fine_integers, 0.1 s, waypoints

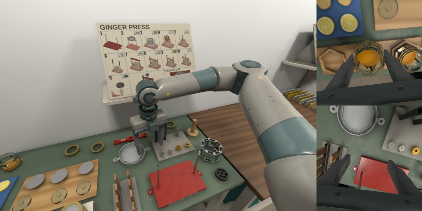R 502 -121 158, 0 0 -100, 15 -99 0, 93. L 408 462 89, 1 0 -100, 4 -100 0, 68. Base. Head -20 32. Camera 139 -28 605, 79 -28 -54, -34 -94 0
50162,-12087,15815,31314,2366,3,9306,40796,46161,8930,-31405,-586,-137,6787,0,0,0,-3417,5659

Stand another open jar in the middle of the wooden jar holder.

50172,-12153,15808,31359,2359,141,9306,38279,46844,7930,-31438,-348,-48,6000,-42,86,1,-3417,5659
